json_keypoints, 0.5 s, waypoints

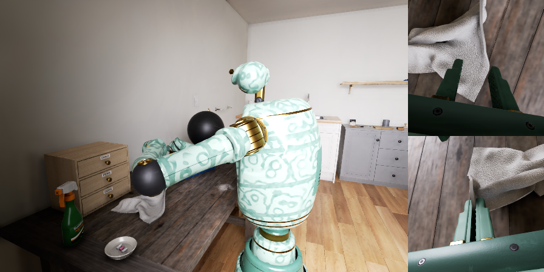R 500 54 110, -18 72 -67, 98 20 -5, 3. L 470 173 136, 23 -39 -89, -97 -11 -20, 37. Base. Camera -95 922 539, 42 -89 -19, -91 -42 0
{"right": {"points": [522.3, -32.5, 190.4, 489.2, 51.2, 110.2, 511.7, 55.9, 109.1]}, "left": {"points": [443.3, 220.2, 243.3, 442.6, 170.3, 130.5, 498.3, 176.5, 141.9]}, "base": [0.0, 0.0, 0.000]}

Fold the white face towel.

{"right": {"points": [522.3, -32.4, 190.4, 488.6, 51.2, 110.2, 512.3, 56.1, 109.0]}, "left": {"points": [416.1, 261.0, 217.5, 423.8, 232.1, 97.5, 481.1, 234.2, 115.7]}, "base": [0.2, 0.0, 0.000]}
